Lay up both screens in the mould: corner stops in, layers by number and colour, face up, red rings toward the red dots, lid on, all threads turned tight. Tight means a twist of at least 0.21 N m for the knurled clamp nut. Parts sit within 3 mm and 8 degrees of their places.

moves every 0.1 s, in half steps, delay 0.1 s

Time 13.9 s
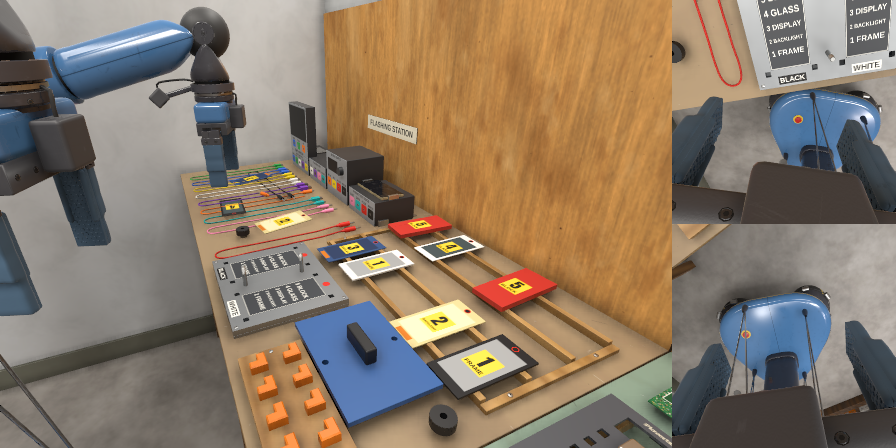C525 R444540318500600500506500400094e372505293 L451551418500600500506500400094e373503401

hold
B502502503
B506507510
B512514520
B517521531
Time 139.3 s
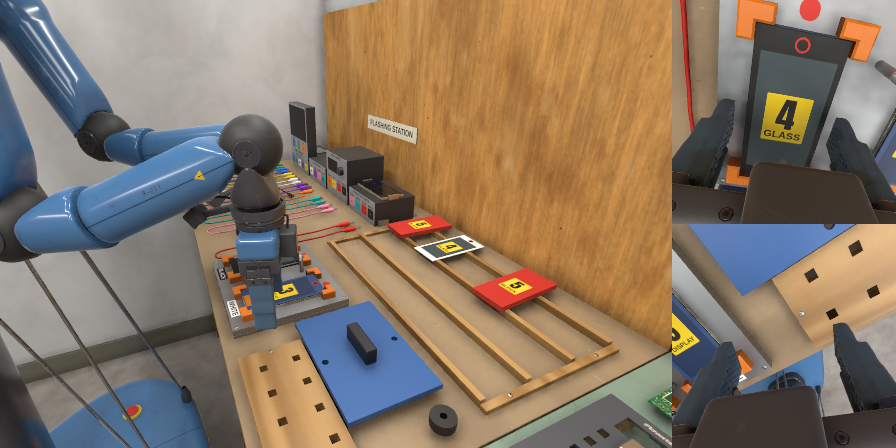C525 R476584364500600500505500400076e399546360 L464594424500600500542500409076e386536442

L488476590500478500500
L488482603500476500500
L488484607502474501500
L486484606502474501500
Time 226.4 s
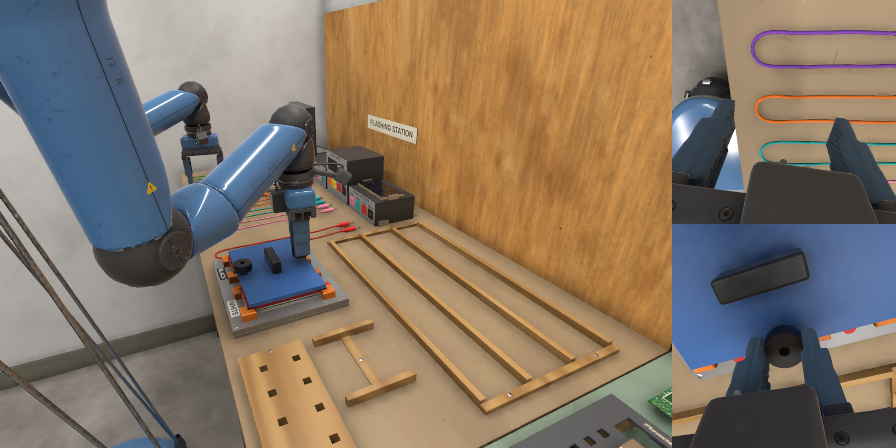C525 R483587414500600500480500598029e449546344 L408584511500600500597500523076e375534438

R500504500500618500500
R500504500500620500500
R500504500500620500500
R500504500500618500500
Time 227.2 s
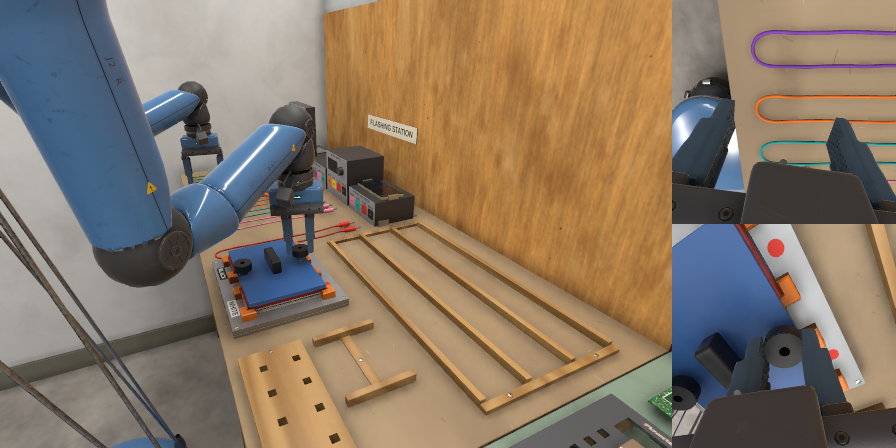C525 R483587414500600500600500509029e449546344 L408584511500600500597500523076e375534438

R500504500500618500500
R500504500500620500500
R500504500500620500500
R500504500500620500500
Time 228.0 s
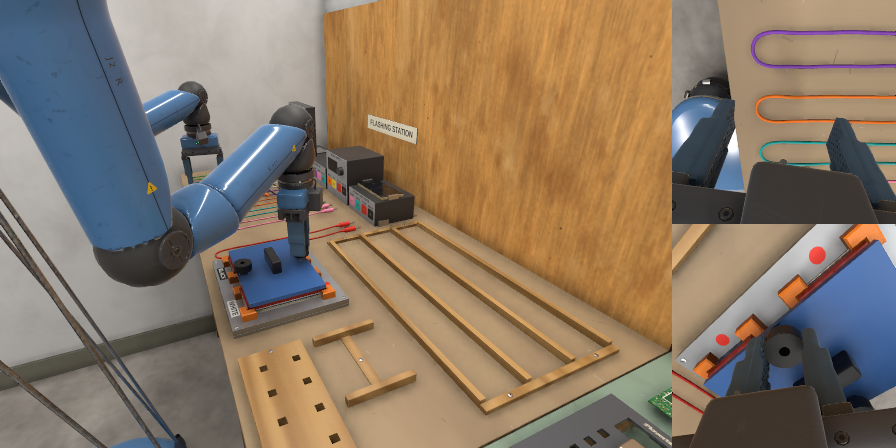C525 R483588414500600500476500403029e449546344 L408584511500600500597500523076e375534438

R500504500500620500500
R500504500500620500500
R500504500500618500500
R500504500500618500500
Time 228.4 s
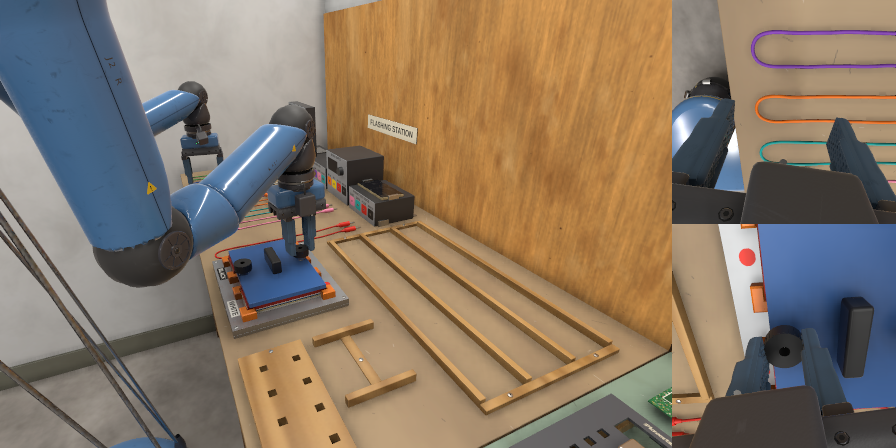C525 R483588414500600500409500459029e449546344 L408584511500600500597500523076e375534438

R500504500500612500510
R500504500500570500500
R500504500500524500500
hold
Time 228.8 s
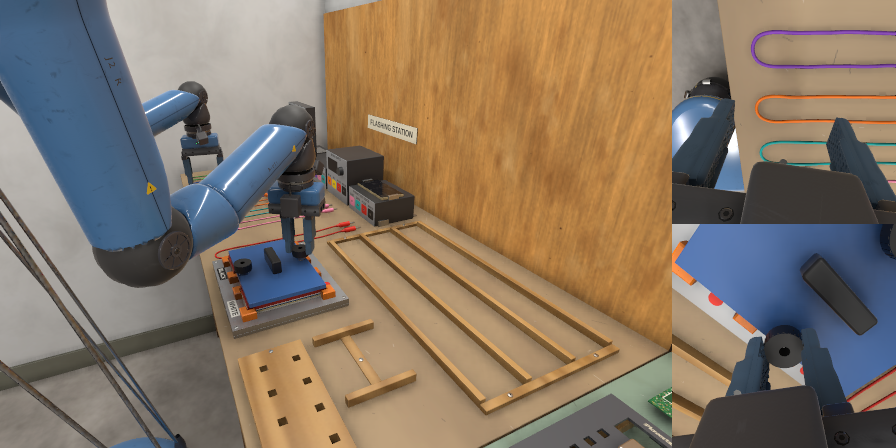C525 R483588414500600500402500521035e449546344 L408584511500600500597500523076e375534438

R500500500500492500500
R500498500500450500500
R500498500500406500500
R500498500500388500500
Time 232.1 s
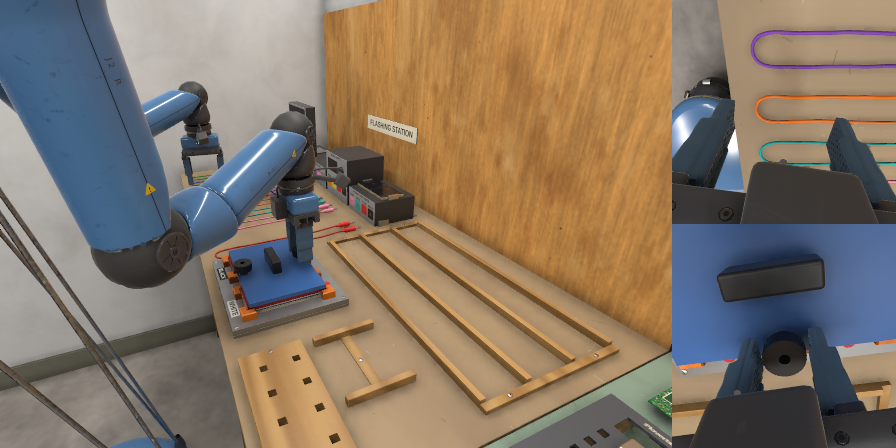C525 R483590414500600500456500590039e448546343 L408584511500600500597500523076e375534438

hold
hold
R500500500500508500500
R500500500500550500500
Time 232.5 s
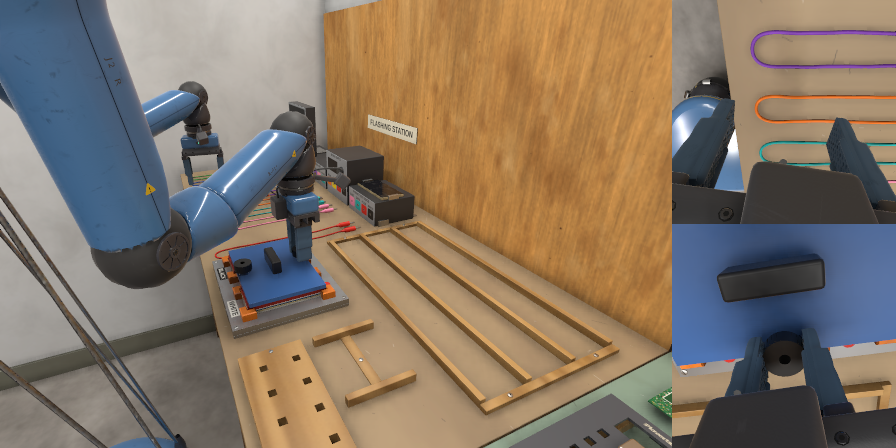C525 R483590414500600500456500590030e448546343 L408584511500600500597500523076e375534438

R500500500500594500500
R500500500500612500500
R500500500500616500500
R500500500500618500500
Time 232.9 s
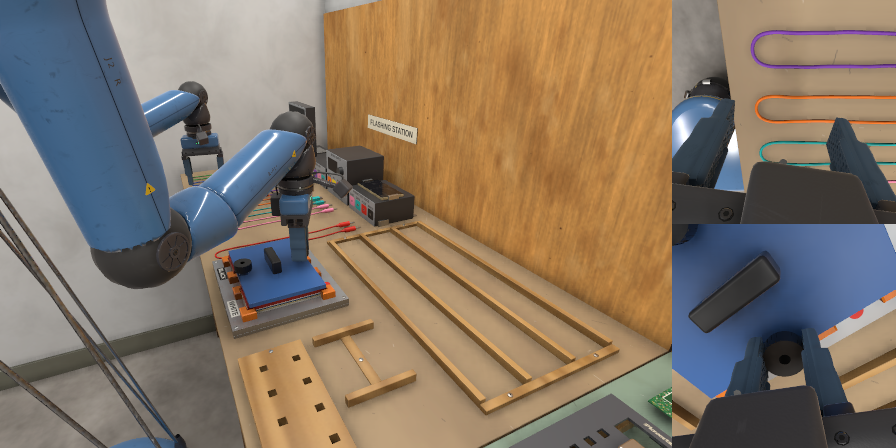C525 R483590414500600500513500599030e448546343 L408584511500600500597500523076e375534438

R500500500500614500500
R500500500500584500500
R500500500500554500500
R500500500500542500500
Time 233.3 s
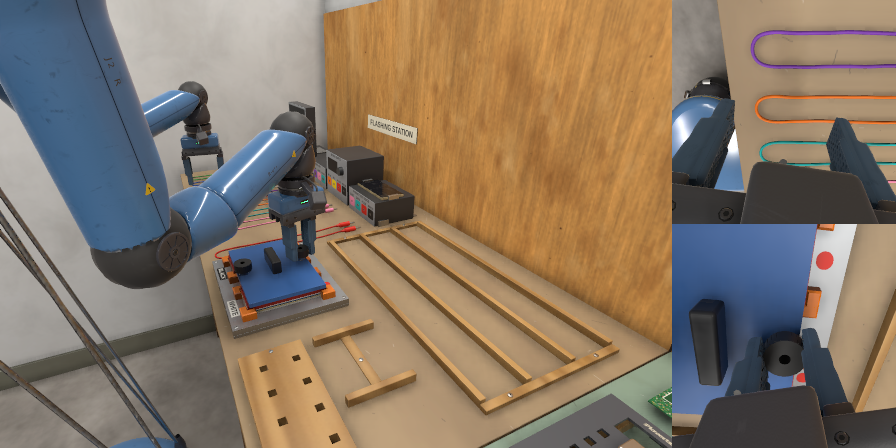C525 R483590414500600500580500560030e448546343 L408584511500600500597500523076e375534438

R500500500500540500500
R500500500500538500500
R500500500500544500500
R500500500500572500500
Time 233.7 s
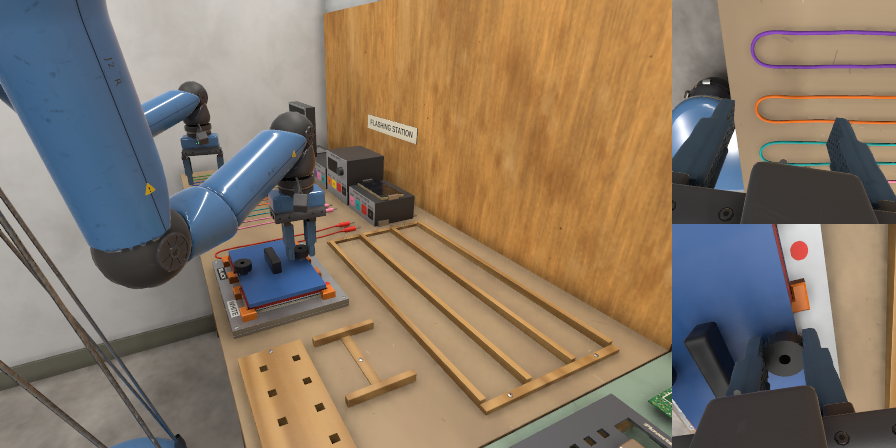C525 R483590414500600500593500536030e448546343 L408584511500600500597500523076e375534438

R500500500500602500500
R500500500500614500500
R500500500500616500500
R500500500500618500500
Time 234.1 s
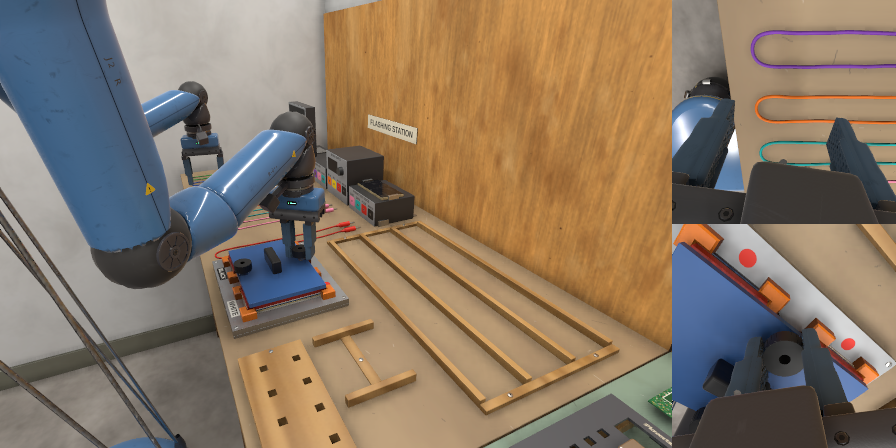C525 R483590414500600500594500465030e448546343 L408584511500600500597500523076e375534438

R500500500500618500500
R500500500500618500500
R500500500500618500500
R500500500500618500500
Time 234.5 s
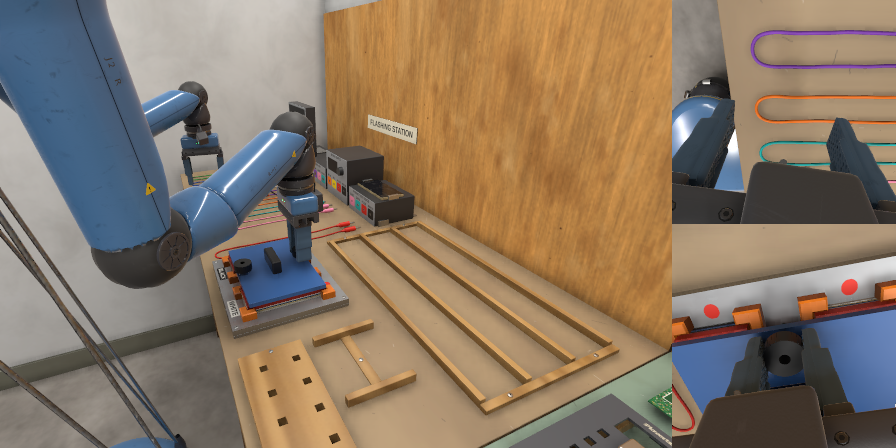C525 R483590414500600500531500405030e449546343 L408584511500600500597500523076e375534438

R500500500500612500500
R500500500500584500500
R500500500500554500500
R500500500500542500500
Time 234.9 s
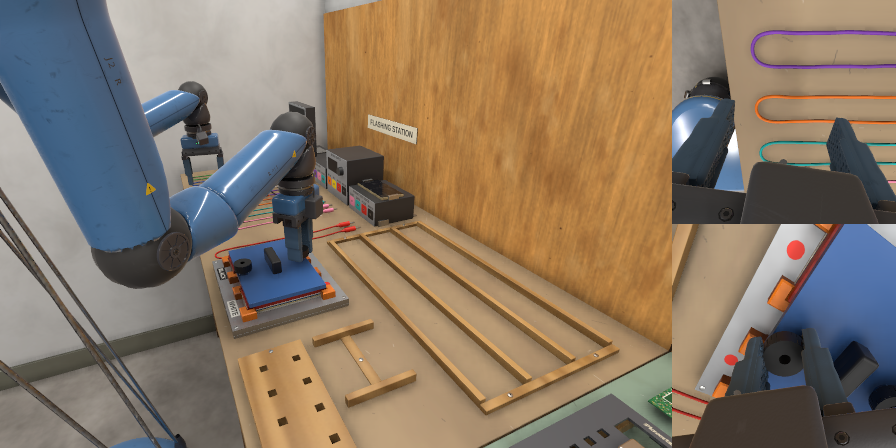C525 R483590414500600500459500409030e449546343 L408584511500600500597500523076e375534438

R500500500500540500500
R500500500500538500500
R500500500500544500500
R500500500500572500500
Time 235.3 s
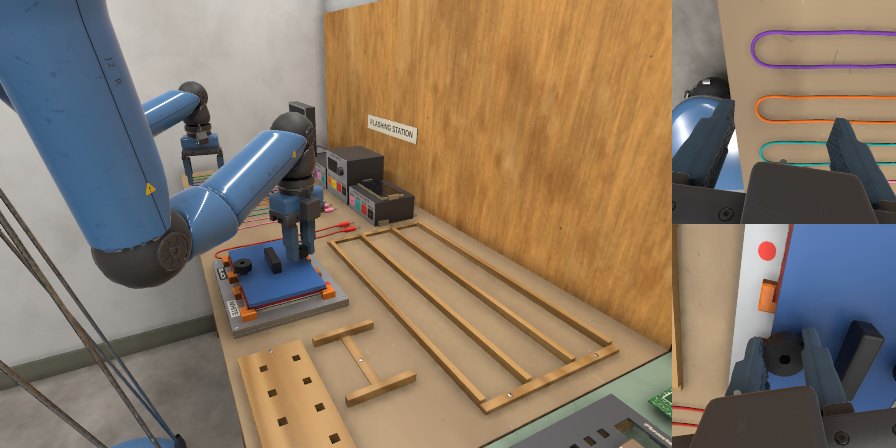C525 R483590414500600500429500430030e449546343 L408584511500600500597500523076e375534438

R500500500500596500500
R500500500500582500500
R500500500500554500500
R500500500500542500500
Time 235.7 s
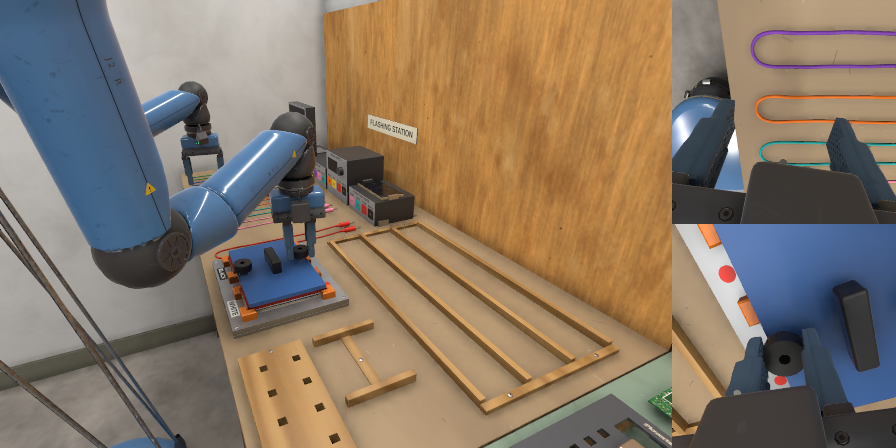C525 R483590414500600500402500481030e449546343 L408584511500600500597500523076e375534438

R500500500500540500500
R500500500500538500500
R500500500500536500510
R500500500500522500500
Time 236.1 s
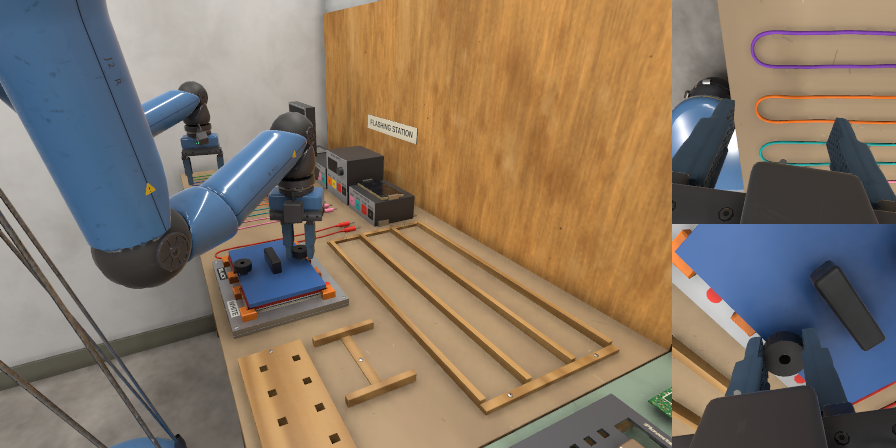C525 R483590414500600500401500512030e449546343 L408584511500600500597500523076e375534438

hold
hold
hold
hold
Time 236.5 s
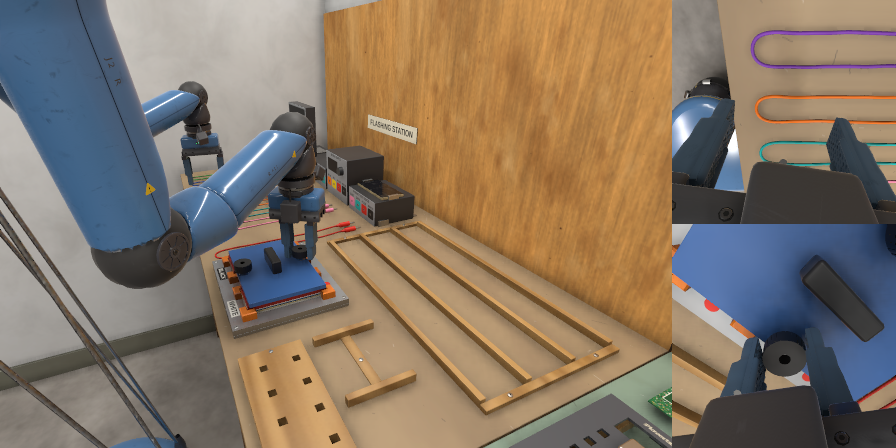C525 R483590414500600500402500522034e449546343 L408584511500600500597500523076e375534438

R500498500500492500500
R500498500500450500500
R500500500500406500500
R500500500500386500500
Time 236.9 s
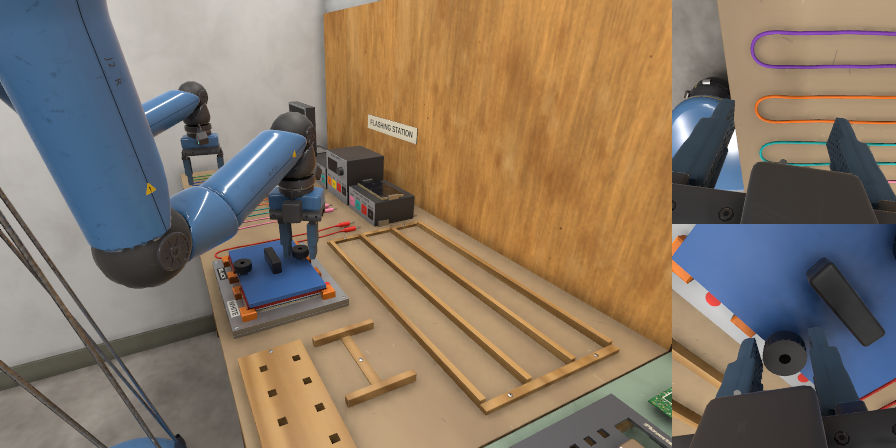C525 R483590414500600500401500514040e449546343 L408584511500600500597500523076e375534438

R500500500500382500500
R500500500500382500500
R500500500500384500500
R500498500500382500500
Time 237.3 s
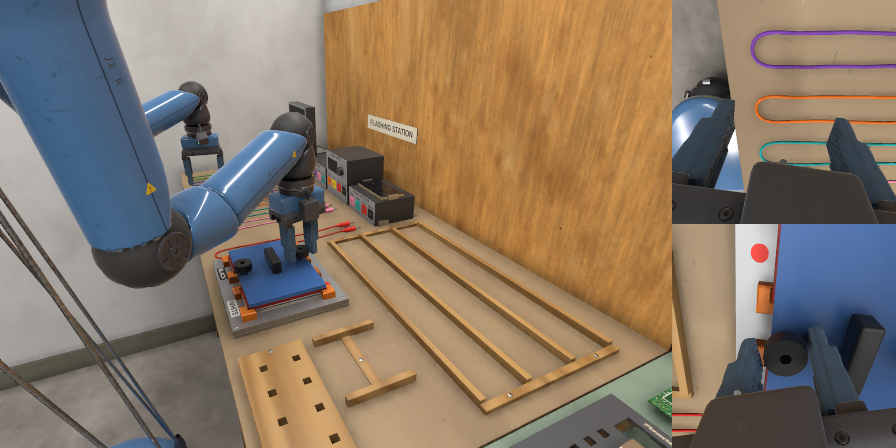C525 R483590414500600500425500434040e449546343 L408584511500600500597500523076e375534438

R498498499500382500500
R498500499500382500500
R500500500500382500500
R500500500500382500500
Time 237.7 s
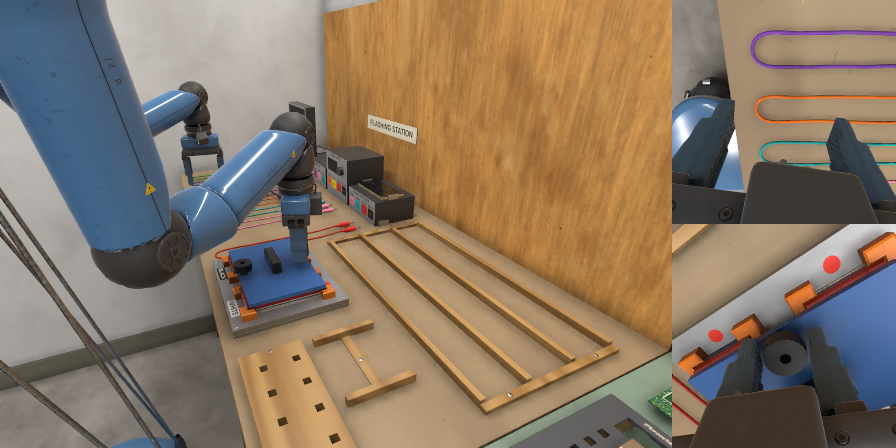C525 R483590414500600500515500401040e448546343 L408584511500600500597500523076e375534438

R500500500500382500500
R500500500500384500500
R500498500500384500500
R500498500500382500500
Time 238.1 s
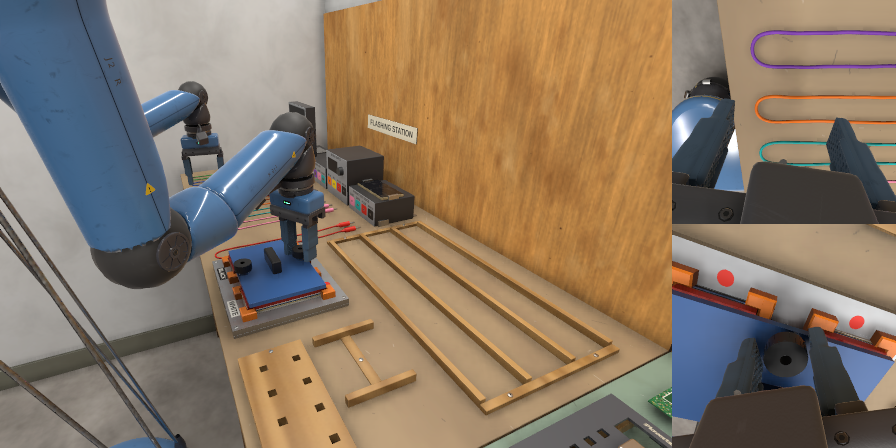C525 R483590414500600500587500450040e448546343 L408584511500600500597500523076e375534438

R500500500500382500500
R501500498500382500500
R501500498500382500500
R500500500500382500500
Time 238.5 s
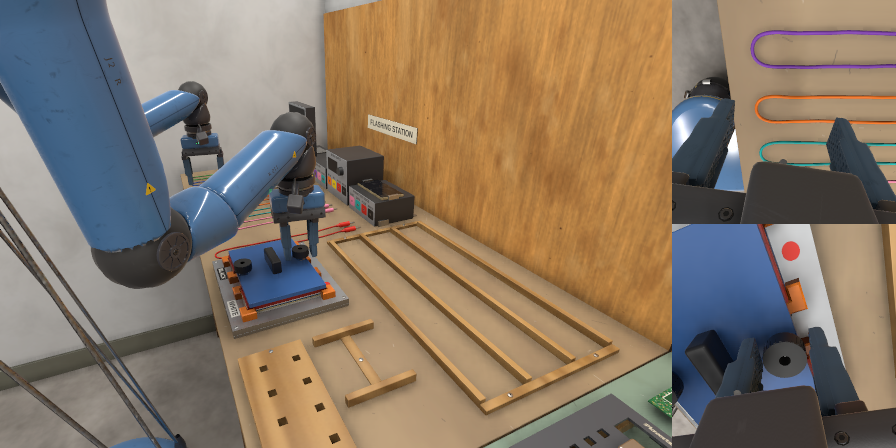C525 R483590414500600500593500537040e449546343 L408584511500600500597500523076e375534438

R500498500501382498500
R500498500501382498500
R500500500500388500500
R500500500500416500500
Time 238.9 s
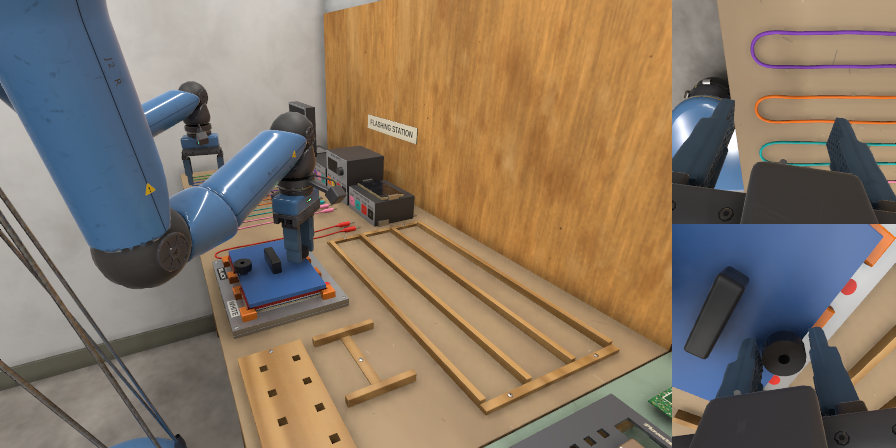C525 R483590414500600500528500596040e448546343 L408584511500600500597500523076e375534438

R500500500500446500500
R498500499500458500500
R498498499500462500500
R500498500500462500500
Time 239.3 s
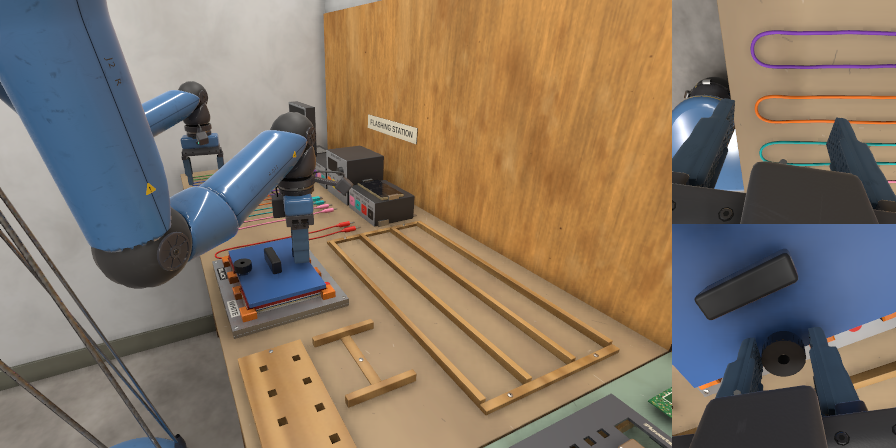C525 R483590414500600500483500598040e449546343 L408584511500600500597500523076e375534438

R500500500500464500500
R500500500500478500500
hold
hold
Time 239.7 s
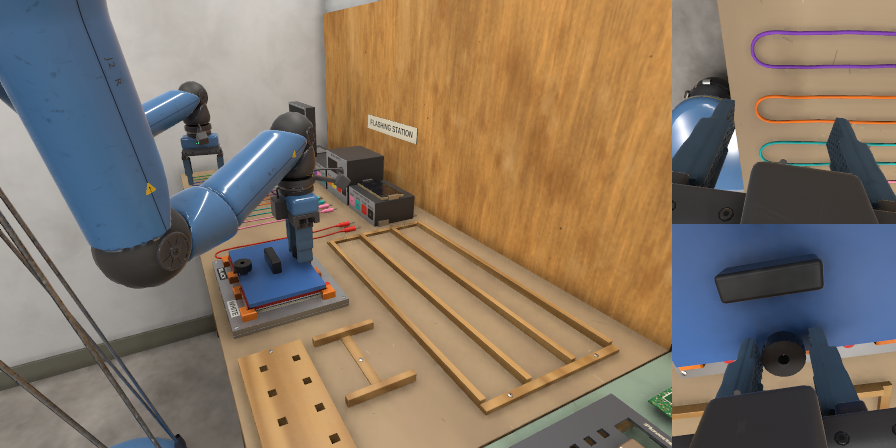C525 R483590414500600500456500590040e449546343 L408584511500600500597500523076e375534438

R500500500500500500479
hold
hold
hold
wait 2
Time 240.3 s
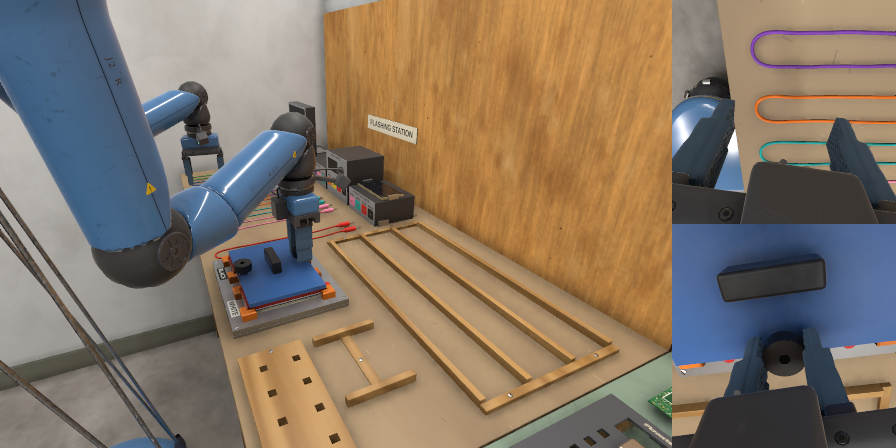C525 R483590414500600500455500589031e449546343 L408584511500600500597500523076e375534438

R500498500500508500500
R500498500500550500500
R500500500500596500500
R500500500500614500500
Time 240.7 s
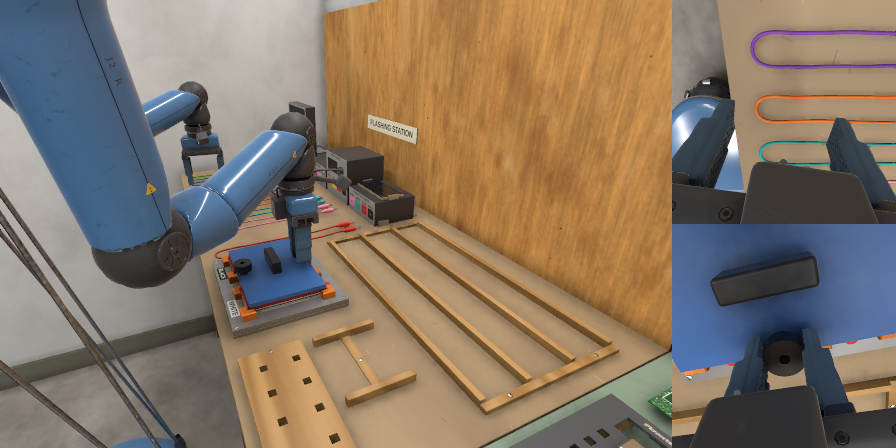C525 R483590414500600500471500596030e449546343 L408584511500600500597500523076e375534438

R499500502500616500500
R499500502500618500500
R499500502500618500500
R499500502500618500500
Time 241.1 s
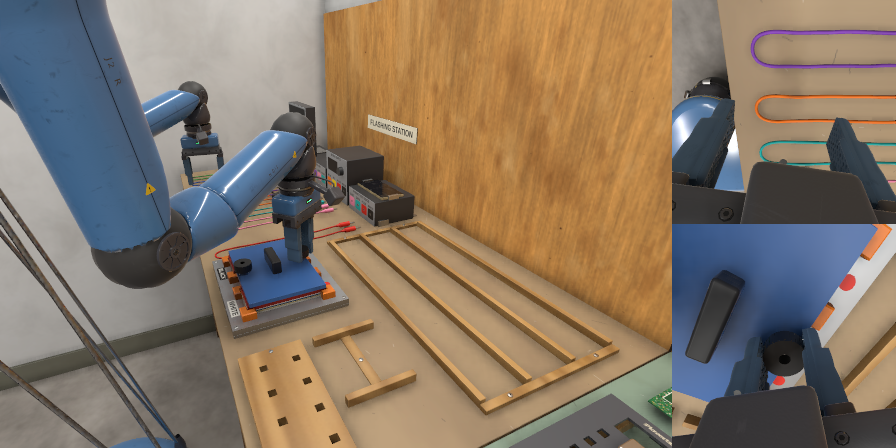C525 R483590414500600500555500583030e449546343 L408584511500600500597500523076e375534438

R499500502500618500500
R499500502500618500500
R499500502500618500500
R499500502500618500500
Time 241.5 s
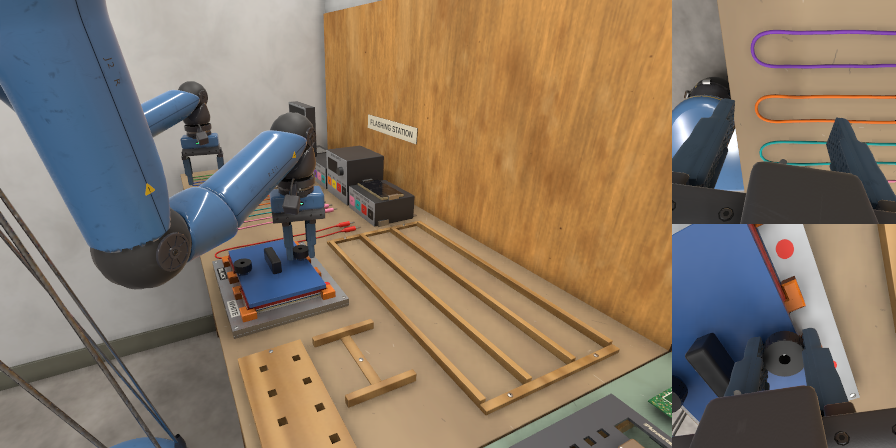C525 R483591414500600500600500509030e448546343 L408584511500600500597500523076e375534438

R499500502500618500500
R499500502500618500500
R499500502500618500500
R499500502500616500500
